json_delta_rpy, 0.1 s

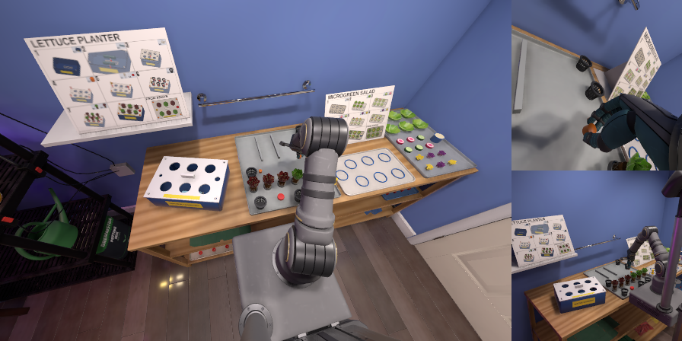R 521 -217 836, 0 -1 -100, 59 -81 1, 11, tips 13 26 104, 21 50 105, 5 50 105. Base. Head -13 55. Camera 10 142 1521, 56 -13 -82, -23 -97 0

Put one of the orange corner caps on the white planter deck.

{"arm": {"position": {"x": 1.0, "y": 24.2, "z": 4.6}, "rotation": {"roll": -0.1, "pitch": -0.1, "yaw": 3.8}, "grip": 0.00}}
